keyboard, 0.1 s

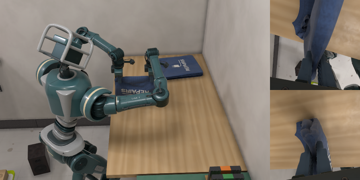R 68 1047 1509, -1 98 19, 2 19 -98, 8. L -130 1046 1508, -1 98 19, 2 19 -98, 11. Base. Camera 2079, -2 60 80, 100 3 0

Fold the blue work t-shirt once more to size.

R> a1 r15 w5 i1 x1 L> a1 r15 w5 i1 x3
